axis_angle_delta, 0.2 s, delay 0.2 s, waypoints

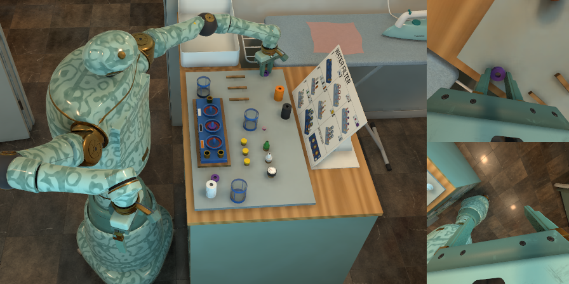R 306 -456 1232, 1 0 -100, 0 -100 0, 110. L 476 632 909, 0 1 -100, -64 -77 -1, 31. Base. Camera 673 -1069 2427, -15 62 -77, 96 27 3

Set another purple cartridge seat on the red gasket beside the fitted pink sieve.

right position: 0.0 0.0 0.0
left position: 0.0 -0.1 0.4; rotation: 0.32 0.95 -0.03 0.5; gripper: 2.6
base: 0.0 0.0 0.0
